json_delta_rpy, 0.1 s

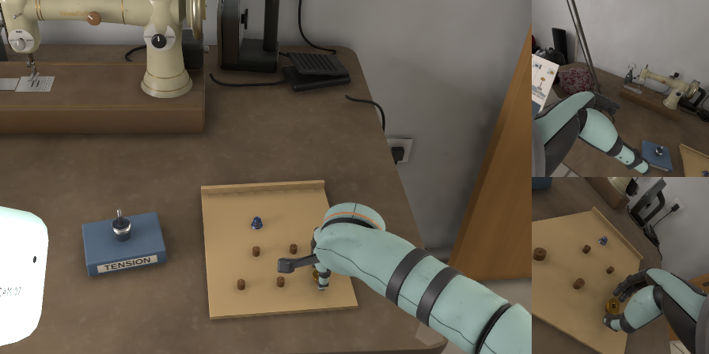R 559 -386 787, 0 0 -100, 99 -16 0, 30, tips 13 18 104, 20 61 105, 5 61 105. L 478 80 1089, 48 -67 -57, -77 -64 10, 81, tips 13 10 103, 18 -89 104, 3 -89 105. Base. Camera -40 -180 1511, 75 -14 -65, -15 -99 4

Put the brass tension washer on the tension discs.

{"right": {"grip": 0.35, "thumb": {"thumb_x": -0.1, "thumb_y": 1.7, "thumb_z": 0.2}, "index": {"index_x": 0.7, "index_y": -2.4, "index_z": 0.6}, "middle": {"middle_x": 0.0, "middle_y": -2.0, "middle_z": 0.0}}}
